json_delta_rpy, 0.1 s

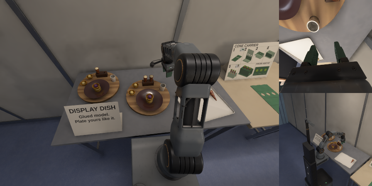R 566 -79 160, 3 -19 -98, 99 14 0, 49. Base. Head -4 52. Camera 15 161 650, 61 -5 -79, -8 -100 0

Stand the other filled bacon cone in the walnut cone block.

{"arm": {"position": {"x": -5.9, "y": -23.6, "z": -3.8}, "rotation": {"roll": -0.4, "pitch": 1.3, "yaw": -6.7}}}
